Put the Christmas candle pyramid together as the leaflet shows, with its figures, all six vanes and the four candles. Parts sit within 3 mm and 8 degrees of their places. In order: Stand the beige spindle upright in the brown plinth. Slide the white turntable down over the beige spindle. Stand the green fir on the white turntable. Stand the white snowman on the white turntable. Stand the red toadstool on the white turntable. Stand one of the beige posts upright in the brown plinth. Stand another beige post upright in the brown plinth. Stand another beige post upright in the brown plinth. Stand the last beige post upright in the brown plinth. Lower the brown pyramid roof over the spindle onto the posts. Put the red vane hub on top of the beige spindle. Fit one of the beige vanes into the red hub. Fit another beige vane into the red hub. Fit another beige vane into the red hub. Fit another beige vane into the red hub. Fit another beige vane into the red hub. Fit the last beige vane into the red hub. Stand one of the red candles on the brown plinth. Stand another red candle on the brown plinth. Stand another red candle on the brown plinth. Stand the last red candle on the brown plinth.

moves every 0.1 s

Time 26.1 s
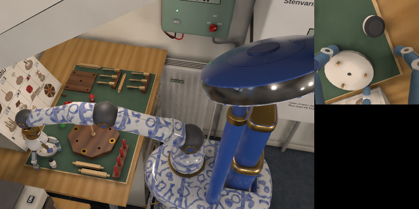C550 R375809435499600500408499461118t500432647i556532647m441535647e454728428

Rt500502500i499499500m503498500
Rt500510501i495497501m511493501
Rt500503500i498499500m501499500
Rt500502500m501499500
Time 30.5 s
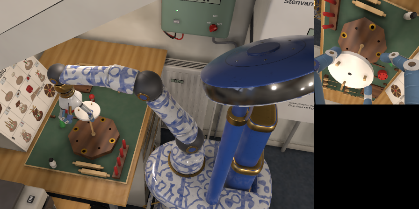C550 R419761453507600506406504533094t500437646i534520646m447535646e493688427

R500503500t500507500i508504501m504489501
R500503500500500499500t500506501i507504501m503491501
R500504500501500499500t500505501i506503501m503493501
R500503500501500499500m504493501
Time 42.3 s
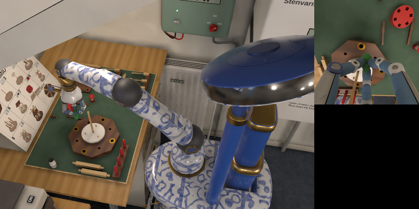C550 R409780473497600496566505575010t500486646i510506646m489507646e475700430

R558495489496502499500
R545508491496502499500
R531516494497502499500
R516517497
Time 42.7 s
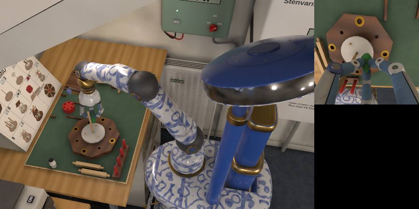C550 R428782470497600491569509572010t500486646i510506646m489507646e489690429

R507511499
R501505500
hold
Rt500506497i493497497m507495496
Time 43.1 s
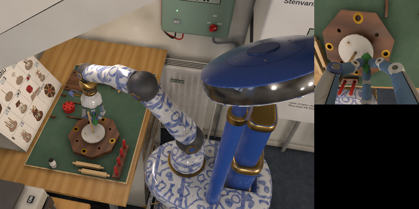C550 R429785470497600491569508572010t500486646i510506646m489507646e489690429

hold
R500500500
R500502500
R500504500
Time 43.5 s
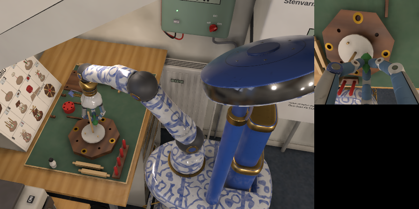C550 R429786470497600491569508572010t500486646i510506646m489507646e489690429

R500505500
R500505500
R500505500
R500505500
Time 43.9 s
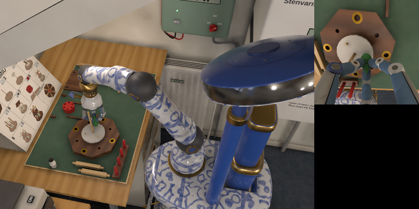C550 R429788470497600491569508572010t500486646i510506646m489507646e488691429

R500505500
R501504500
R501504500
R500504500
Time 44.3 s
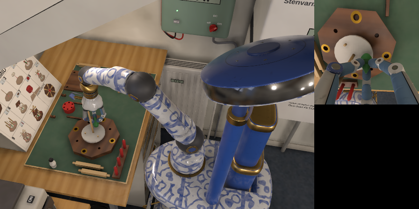C550 R430790470498600491569508572010t500486646i510506646m489506646e487691429

R499505500
R500504500
R500503500
R500501500
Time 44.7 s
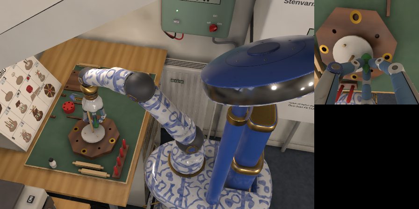C550 R430791470498600491569508572010t500486646i510506646m489507646e486692429

hold
hold
Rt500503499i497498499m504497499
Rt500500501i499500500m501500500
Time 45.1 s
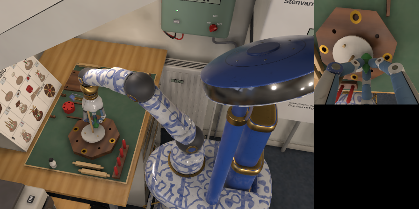C550 R430791470497600491569508572010t500486646i511506646m488507646e486692429

Rt500499500i501500500m499500500
Rt500498499i501501499m499501499
Rt500498499i502501499m498501499
Rt500497500i503502500m497501500
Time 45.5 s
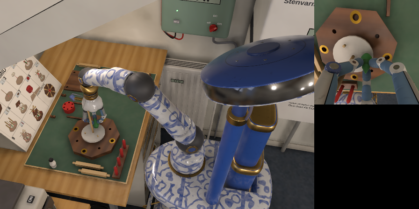C550 R430791470497600491569508572015t500484646i512507646m487508646e486692429

Rt500492500i509505500m492504500
Rt500491501i509505501m492505501
hold
Rt500497500
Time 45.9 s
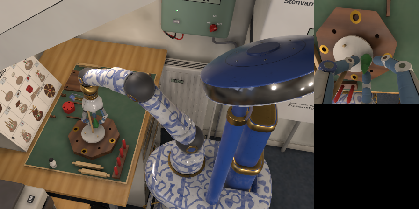C550 R430791470497600491569508572034t500474647i521512647m479512647e486692429

Ri502501500m498501500
hold
R500498500
R500496501
R499490502
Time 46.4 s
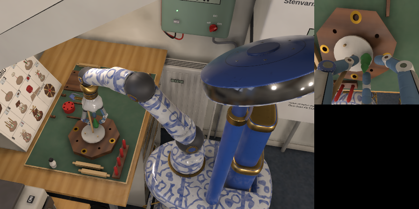C550 R429790470497600491569508572036t500474646i522513646m478513647e487692429

R496484505500499500500
R488478508501497500500t500498500i501501500m499501500
R477474512501495500500
R464472512501492500500
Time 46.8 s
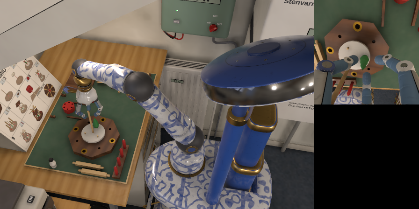C550 R423781474498600492565507576038t500473646i523514646m477514647e485692430

R454472508501490500500i501500500
R448476499502489501500
R446481487502489501500
R447488475502488501500
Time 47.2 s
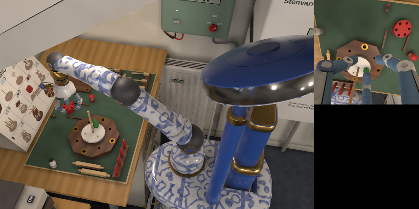C550 R401771471499600494552505585039t500472646i524514646m477514647e474701433

R450494465502488501500
R456501456501488501500
R463507451501489501500
R472514447502489501500
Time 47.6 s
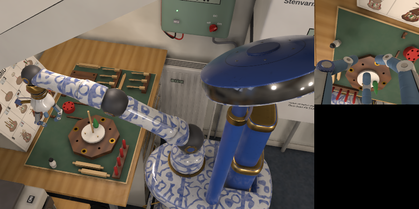C550 R385772452499600497537503593039t500472646i524514646m477514647e464712430

R482520445502489501500
R494525446501489500500
R505529450501489500500e508494465
R512530458501491500500
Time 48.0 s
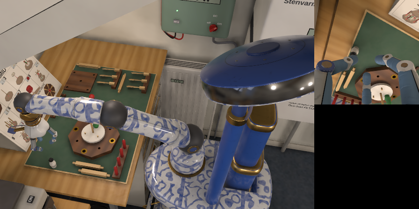C550 R384782432500600499524501597039t500472646i524514646m477514647e464714418

R514527469501493500500
R511521482
R506514491500498500500
R503507496
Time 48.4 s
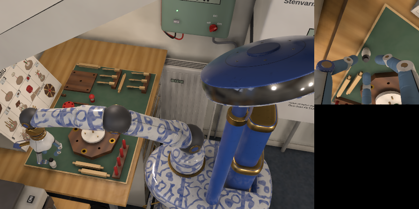C550 R389791423499600500517500599039t500472646i524514646m477514647e467711411

hold
R500500500
hold
hold
R500503500
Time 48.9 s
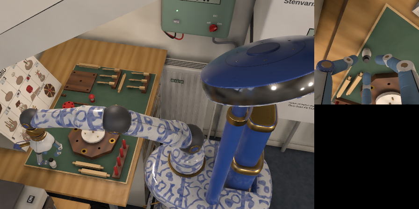C550 R389792423499600500517500599039t500472646i524514646m477514647e467711411

R500507500
R500514500
R500519501
R500521501
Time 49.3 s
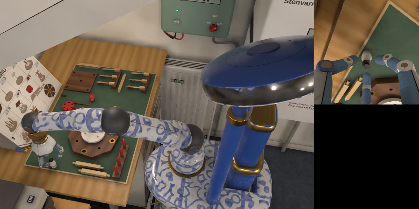C550 R389798423500600500517500599039t500472646i524514646m477514647e466713410

R500519500
R501513500
R500507500
R500503500
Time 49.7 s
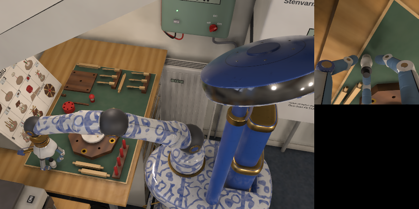C550 R389803423500600500517500599039t500472646i524514646m477514647e465715410

hold
hold
Rt500504500i496498500m504497500
hold
Rt500504500i496498500m504497500
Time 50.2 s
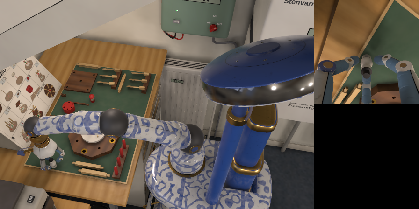C550 R389803423499600500517500599035t500474646i522513647m478513647e465715410

Rt500504500i496498500m505497500
Rt500504500i496498500
Rt500504500i496498500m505498500
Rt500504500i496497500m505497500
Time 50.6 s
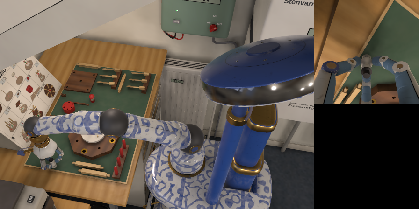C550 R389803423499600500517500599023t500480646i517510647m484509647e465715410

Rt500504500i496497500m505497500
Rt500504500i496497500m505497500
Rt500501500i499499499m502499499
Rt500504498i494497497m507496496
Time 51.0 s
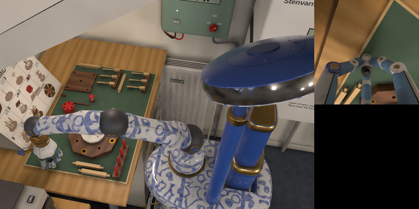C550 R389803423499600500517500599016t500483647i515508647m487507648e465715410

Rt500505497i493496496m508496495
Rt500505498i493496497
Ri493496497m506497497
Rt500505498i492496496m507496497
Ri491495495m508495496
Rt500507497i490494495m509495495
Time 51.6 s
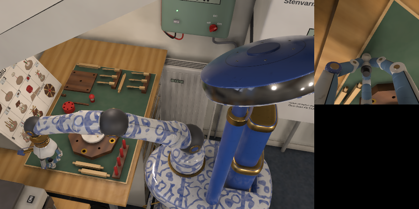C550 R389803423499600500517500599013t500485646i513507646m489506646e465715410

R500499500i489494494m510494495
R500496500500499500500t500508496i488493493m511494494
R501489502500498500500t500509496i487492493m512493493
R503480504500495500500
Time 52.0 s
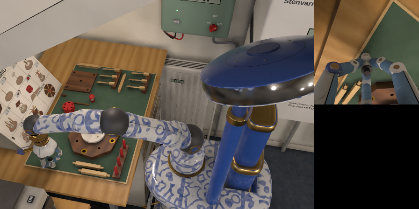C550 R389801423500600500516500599011t500485645i512507646m490506646e466714410

R508470510500491499500
R515464518500487497500
R523463527500484497500
R530465534500482496500
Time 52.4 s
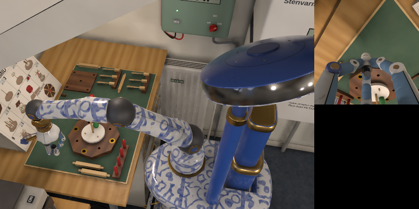C550 R396786432502600500495500600011t500485646i512507646m490506646e471706415

R535470540499481496500
R537478544499481496500
R537488544499481496500
R535500541499480495500
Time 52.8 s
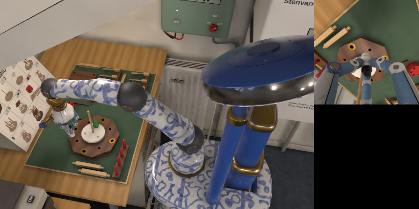C550 R410778450507600500468502595011t500485646i512507646m490506646e480697423

R528511532499481495500
R519518521499485496500
R512518512500490498500
R506513505
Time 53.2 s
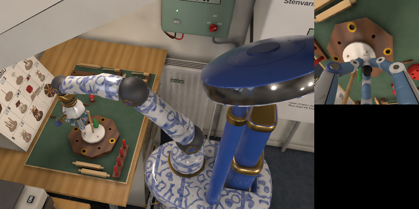C550 R417785459511599501451504587011t500485646i512507646m490506646e481695428

R501507501500499499500
hold
hold
hold
R501500500
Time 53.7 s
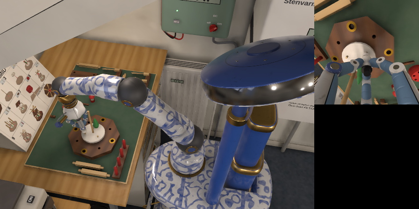C550 R417786459511599501450505587011t500485646i512507646m490506646e480696428

R501502500500500502500
R502504501501500503500i488491493m512495494
R501504501
R501504500
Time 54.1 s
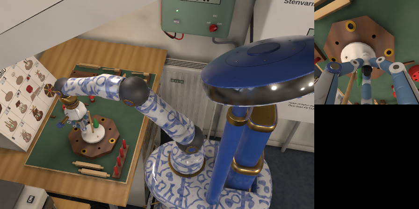C550 R418788459509600502450503587011t500485646i513507646m490506646e481695427

R500504500
R500504500
R500504500
R500504500
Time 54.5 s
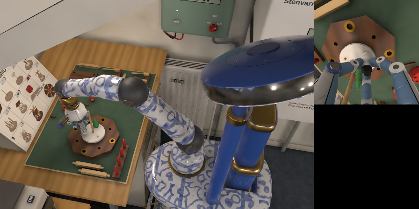C550 R418789459509600502450503587011t500485646i513506646m491506646e481696427

R500504500
R500505500t500506497i491494495m506496496
R500500500t500507497i489493494m508495496
R500497500t500506498i491494495m506496497
